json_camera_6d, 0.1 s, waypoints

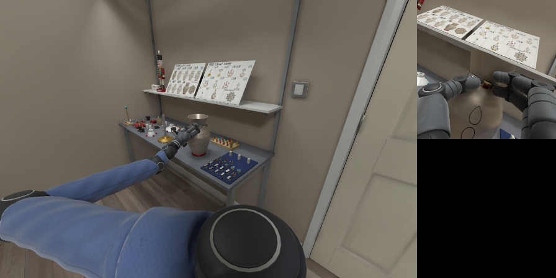R -97 -81 1014, 44 -58 68, 78 -14 -62, 21, tips 0 -23 159, 15 21 160, -15 21 160. Base. Head -72 22. Camera 1284, 0 -92 -38
{"arm": {"position": [-0.097, -0.081, 1.014], "rotation": [-0.455, -0.801, -0.389, 0.775, -0.141, -0.616], "gripper": 0.021, "thumb": [0.000, -0.023, 0.159], "index": [0.015, 0.021, 0.160], "middle": [-0.015, 0.021, 0.160]}, "base": [0.000, 0.000, 0.000], "head": [-1.259, 0.390]}

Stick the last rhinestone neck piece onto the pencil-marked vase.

{"arm": {"position": [-0.097, -0.078, 1.013], "rotation": [-0.455, -0.801, -0.389, 0.775, -0.141, -0.616], "gripper": 0.022, "thumb": [0.000, -0.022, 0.159], "index": [0.015, 0.021, 0.160], "middle": [-0.015, 0.021, 0.160]}, "base": [0.000, 0.000, 0.000], "head": [-1.243, 0.394]}
